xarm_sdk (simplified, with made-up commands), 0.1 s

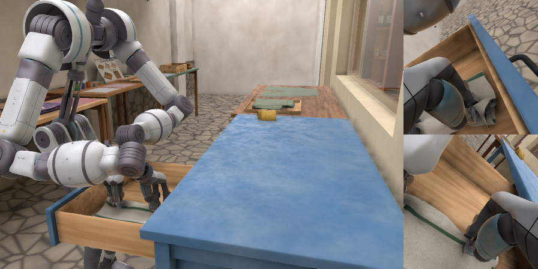R 488 -320 710, 14 0 -99, 11 99 2, 1, tips 22 44 154, 30 65 156, 6 65 155. L 321 -313 707, 0 0 -100, -11 99 0, 1, tips 18 -41 154, 31 -61 154, 5 -64 154. Base. Camera 929 -1255 1272, -27 92 -28, 96 28 -2
right.set_servo_cartesian([487.7, -319.9, 710.0, 179.1, 7.8, 173.5])
right.set_gripper_position(8)
right.move_thumb(22.3, 43.5, 154.1)
right.move_index(30.4, 64.8, 155.6)
right.move_middle(5.5, 65.3, 155.4)
left.set_servo_cartesian([321.2, -313.0, 707.1, 179.9, -0.2, -173.8])
left.set_gripper_position(6)
left.move_thumb(18.3, -41.1, 153.6)
left.move_index(30.8, -60.7, 154.4)
left.move_middle(5.4, -64.1, 154.4)
base.move(0.0, 0.0, 0.0)

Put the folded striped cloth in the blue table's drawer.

right.set_servo_cartesian([487.7, -328.8, 692.0, 178.9, 8.0, 173.4])
right.set_gripper_position(0)
right.move_thumb(23.3, 62.5, 148.2)
right.move_index(29.2, 51.3, 150.6)
right.move_middle(6.1, 59.1, 152.4)
left.set_servo_cartesian([321.2, -320.9, 689.1, 179.7, -0.3, -173.8])
left.set_gripper_position(0)
left.move_thumb(22.6, -59.0, 148.5)
left.move_index(29.4, -50.4, 150.6)
left.move_middle(5.7, -60.0, 152.5)
base.move(0.1, -0.2, 0.0)
